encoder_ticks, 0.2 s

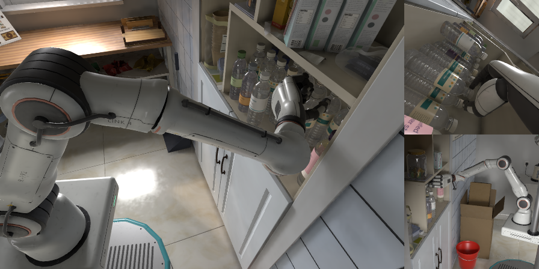R joints 0 28 92 -54 -75 -11, 822 224 219, 92 39 -4, -39 92 1, 21, tips 22 36 176, 21 98 178, 9 60 103, -14 57 92, -30 56 84. Torso joints 479. Base. Camera 440 -268 613, 7 68 -73, 100 -10 1
2046,2372,3095,1434,1198,1924,21,22,36,176,21,98,178,9,60,103,-14,57,92,-30,56,84,479,0,0,2048

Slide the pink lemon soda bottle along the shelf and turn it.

2042,2346,3135,1449,1218,1896,31,22,29,176,21,104,178,9,61,105,-14,57,93,-30,56,85,479,0,0,2048
